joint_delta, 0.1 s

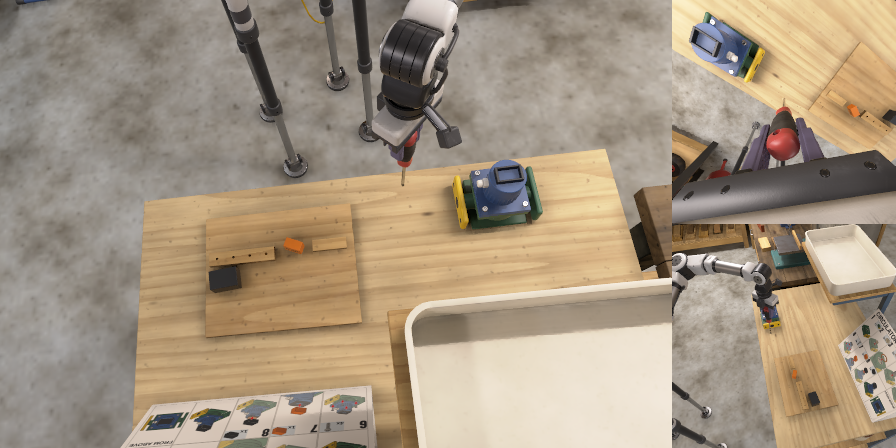R joints -48 110 84 100 70 92 -79, 733 -43 257, 1 0 -100, 42 -91 0, 33. Torso joints 671. Base. Camera 1072 -254 995, -34 6 -94, 43 90 -9

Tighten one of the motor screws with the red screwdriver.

R465511511476493497325490
